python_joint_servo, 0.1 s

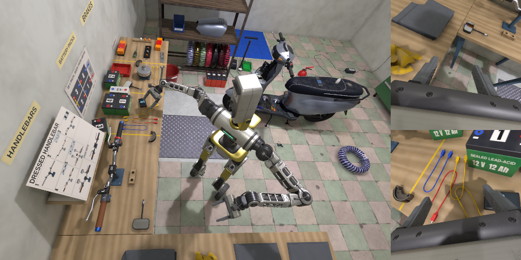R joints -49 37 74 81 -82 65 -55, 175 -693 118, 75 -10 -65, -18 -98 -5, 104. L joints 42 79 -42 130 -111 46 21, 458 231 252, 67 -42 -62, -53 -85 0, 70. Torso joints 460. Base. Camera 775 190 1353, -47 -30 -83, -68 73 12
right.servo_j([-0.853, 0.647, 1.286, 1.411, -1.439, 1.137, -0.958])
right.gripper.move(0.104)
left.servo_j([0.741, 1.385, -0.732, 2.263, -1.946, 0.801, 0.359])
left.gripper.move(0.070)
torso.move(0.460)
base.move(0.000, 0.000, 0.000)

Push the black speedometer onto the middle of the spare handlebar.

right.servo_j([-0.842, 0.672, 1.272, 1.278, -1.494, 1.060, -0.953])
right.gripper.move(0.107)
left.servo_j([0.741, 1.385, -0.732, 2.263, -1.946, 0.802, 0.359])
